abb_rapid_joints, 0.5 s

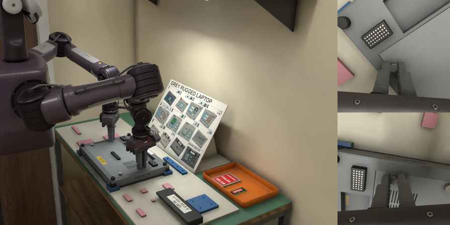R joints 106 20 -120 103 -63 9 62, 445 -67 842, 0 0 -100, -94 -33 0, 12. L joints 104 49 -119 114 -70 1 -62, 424 213 844, 0 0 -100, -57 -82 0, 11. Torso joints 683. Base. Camera -70 -1274 1564, 43 83 -36, 89 -46 1
T_ROB_R: MoveAbsJ [105.7,20.0,-120.1,102.9,-62.8,8.7,62.0], vmax, fine, tool0;
T_ROB_R: g_MoveTo 11.8;
T_ROB_L: MoveAbsJ [104.1,49.0,-118.5,113.9,-70.1,1.2,-62.2], vmax, fine, tool0;
T_ROB_L: g_MoveTo 11.4;
Set_torso [683.2];
Set_base [0.0,0.0,0.0];

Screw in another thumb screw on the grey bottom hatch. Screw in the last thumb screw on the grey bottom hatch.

T_ROB_R: MoveAbsJ [98.8,22.9,-111.5,101.6,-70.8,4.0,119.7], vmax, fine, tool0;
T_ROB_R: g_MoveTo 7.0;
T_ROB_L: MoveAbsJ [108.8,47.0,-124.5,114.5,-66.2,3.1,-118.9], vmax, fine, tool0;
T_ROB_L: g_MoveTo 7.2;
Set_base [0.0,-0.1,0.0];
